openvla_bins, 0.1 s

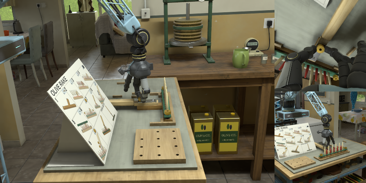R 18 24 1367, 5 94 34, -40 -30 87, 19, tips 0 -22 175, 30 116 164, 0 20 177, -30 116 164. Base. Camera 565, -5 -94 -34

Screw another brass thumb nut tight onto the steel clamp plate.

128 128 128 129 135 131 6 128 128 128 128 126 129 128 128 128 128 126 129 128 128 128
